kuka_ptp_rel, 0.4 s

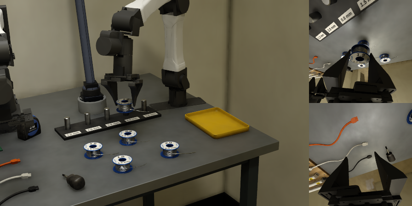R joints -1 25 75 80 87 0, 399 -294 120, 1 6 -100, 1 100 6, 75. L joints 53 1 106 57 97 22, 242 60 107, 25 -14 -96, 50 86 0, 54. Camera 1683 -306 688, -89 28 -37, 31 95 -2

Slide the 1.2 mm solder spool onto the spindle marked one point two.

L: PTP_REL {A1 14.88, A2 12.76, A3 -15.82, A4 4.46, A5 0.91, A6 3.93}
L: GRIP(43.5)
